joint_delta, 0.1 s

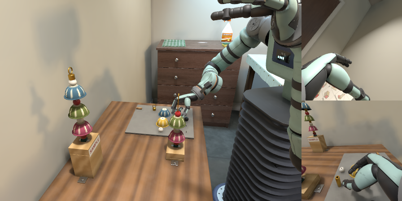R joints 29 38 -50 121 14 -80 146, 477 -71 62, 41 63 -66, 84 -55 0, 10, tips 13 23 104, 13 55 105, 5 36 63. L joints 44 18 18 131 19 -81 105, 545 314 475, 94 -35 1, -33 -88 -34, 81, tips 13 10 103, 18 -89 104, 3 -90 105. Torso joints 234. Base. Camera 690 601 483, -13 -88 -45, -99 16 -1

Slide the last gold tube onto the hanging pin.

R508472486453473524499500t500500500i500500501m500500500 L500500500500500501500500t500500500m500500500 B500500500
